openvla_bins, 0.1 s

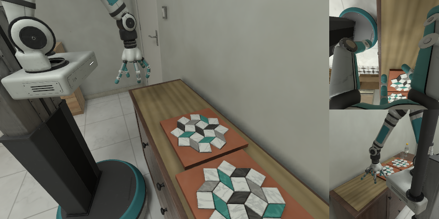R -151 -174 828, 7 83 56, 85 25 -47, 99, tips 0 -57 146, 113 -36 129, 34 46 146, -34 47 146, -105 -34 136. Base. Camera 1315, -6 -82 -57

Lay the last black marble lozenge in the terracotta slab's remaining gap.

123 123 131 128 128 128 161 128 128 128 128 128 128 128 128 128 128 128 128 128 128 128 128 128 128
